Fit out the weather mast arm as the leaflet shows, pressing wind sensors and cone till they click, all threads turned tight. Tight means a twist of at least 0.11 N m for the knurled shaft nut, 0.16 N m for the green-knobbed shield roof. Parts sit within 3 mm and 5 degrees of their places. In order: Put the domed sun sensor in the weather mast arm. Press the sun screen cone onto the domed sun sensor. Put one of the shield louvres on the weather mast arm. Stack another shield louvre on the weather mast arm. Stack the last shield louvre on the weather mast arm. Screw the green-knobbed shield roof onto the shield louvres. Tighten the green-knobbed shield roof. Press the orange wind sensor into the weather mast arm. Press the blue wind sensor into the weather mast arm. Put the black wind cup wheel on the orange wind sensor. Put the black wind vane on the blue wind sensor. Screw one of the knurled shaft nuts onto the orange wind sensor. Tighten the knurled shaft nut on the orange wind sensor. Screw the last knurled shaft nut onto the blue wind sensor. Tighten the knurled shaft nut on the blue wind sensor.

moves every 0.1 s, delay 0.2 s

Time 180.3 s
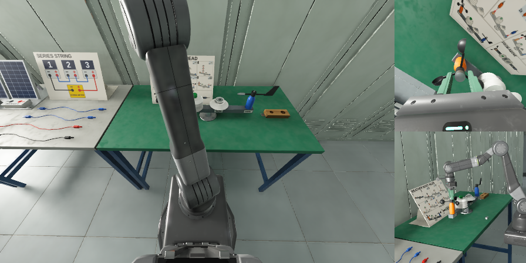C550 R458602411500600500546500589037e483515327 E500550

R501499499500440501500
R500499499500440501500
R501499499501440500500
R501499499501443500500
R501499499500447500500
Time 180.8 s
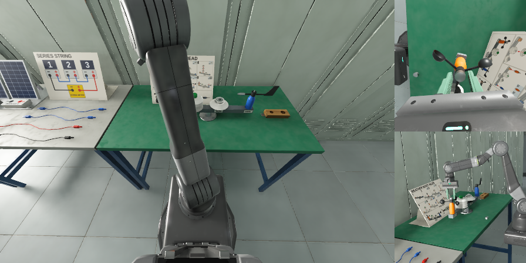C550 R458602411500600500451500587037e483515327 E500550

R500499499500456500500
R500500499500467500500
R501499499500481500500
hold
hold
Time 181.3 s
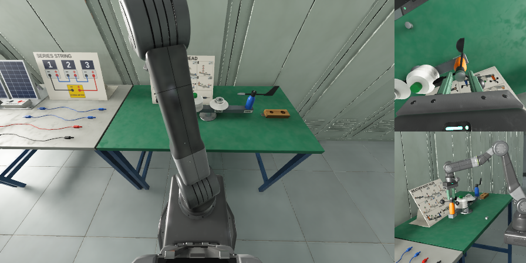C550 R458602411500600500403500525037e483515327 E500550

hold
R500499499500500501463
hold
hold
hold
hold
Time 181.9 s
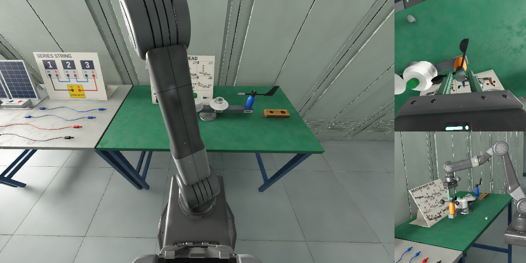C550 R458602411500600500403500522037e483515327 E500550

hold
R501500499500507500500
R501500499500524500500
R501500499500540499500
R501500499500552499500
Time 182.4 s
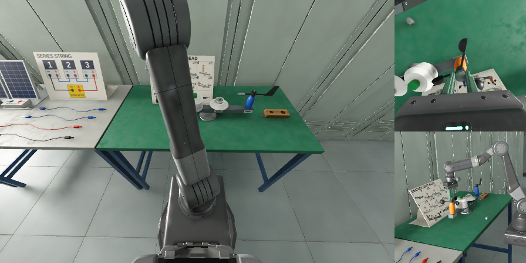C550 R458602411500600500410500545024e483515327 E500550

R501500499500558500500
R501500499500560500500
R501500499500560499500
R501500499500560499500
R501500499500560500500
